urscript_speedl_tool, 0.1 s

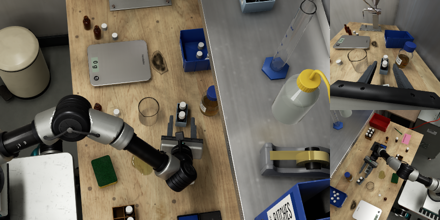R 121 1526 583, 6 56 83, 100 0 -8, 59. Camera 1623, 4 93 38, 100 -4 0

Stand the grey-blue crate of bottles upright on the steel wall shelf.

speedl(in_tool([0.004, 0.002, 0.012, 0.00, 0.00, 0.00]), a=5)
rq_move(138)
